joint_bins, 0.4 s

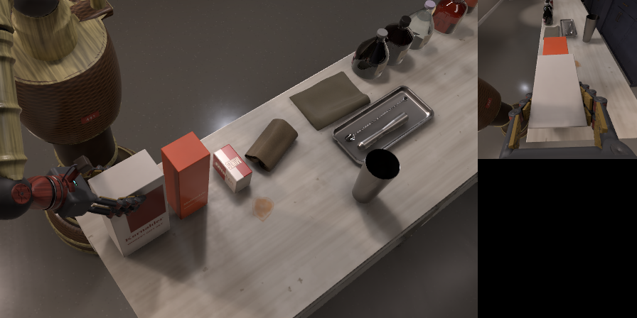R joints 26 24 27 66 41 87 53, 647 -94 269, 0 72 -70, 100 0 0, 80. Torso joints 447. Camera 1143 -249 1255, -36 36 -86, 60 80 8

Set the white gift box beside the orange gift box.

128 127 127 128 128 130 130 135 128
